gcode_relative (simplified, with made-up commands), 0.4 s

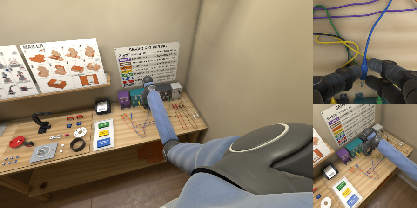R 845 -452 89, 1 0 -100, 44 90 1, 7, tips 0 -17 176, 15 13 178, -15 11 178. Base. Head -34 45. Camera 125 -51 944, 59 -39 -71, -55 -83 0

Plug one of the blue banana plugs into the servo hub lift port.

G91 G1 X-7.3 Y-91.8 Z3.3 A0.0 B0.0 C5.7 S0.0
M100 (thumb) 0.0 1.1 -0.2
